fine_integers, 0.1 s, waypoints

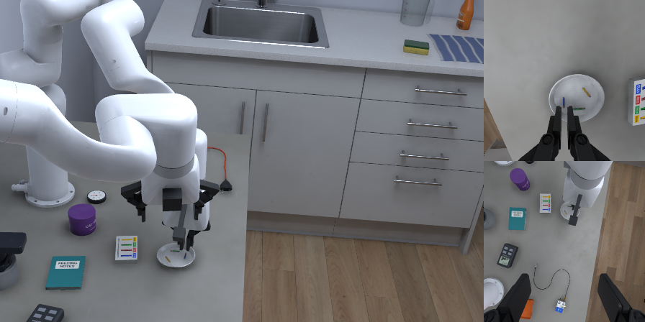R 383 -138 1089, -1 35 -94, 100 8 1, 89. L 418 81 854, 0 0 -100, -99 17 0, 8. Camera 401 -1117 1787, 9 85 -51, 100 -7 7
38338,-13836,108868,-19434,-21058,-3660,8899,41801,8057,85435,20190,-24032,-12,800

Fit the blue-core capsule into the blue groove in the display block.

38338,-13838,108871,-19433,-21057,-3661,8900,41663,7168,83714,20476,-23833,14,900
